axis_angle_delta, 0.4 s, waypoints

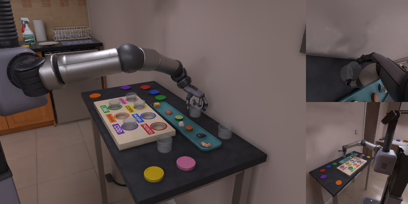R 643 -318 896, 0 0 -100, 45 -89 0, 47, tips 12 8 105, 20 67 106, 5 67 106, -8 34 55. Base. Camera -124 -900 1336, 61 69 -40, 74 -67 -2

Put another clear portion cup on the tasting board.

position: -0.1 0.0 0.6; gripper: 3.0; thumb: 0.1 1.3 -0.1; index: -0.1 -0.5 0.0; middle: 0.0 -0.5 -0.1; ring: 0.0 0.0 -0.3
base: 0.1 0.0 0.0
